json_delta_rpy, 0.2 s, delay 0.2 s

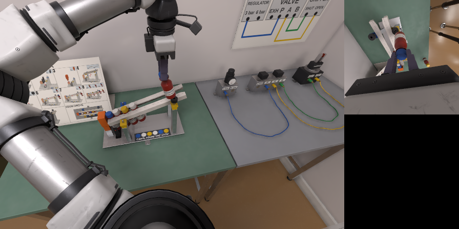R 654 -75 352, 0 3 -100, -100 0 0, 26. Base. Camera 247 -16 626, 64 -14 -75, -21 -98 0

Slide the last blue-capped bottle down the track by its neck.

{"arm": {"position": {"x": 19.4, "y": -37.7, "z": -23.8}, "rotation": {"roll": -0.5, "pitch": 0.1, "yaw": 0.2}, "grip": 0.15}}
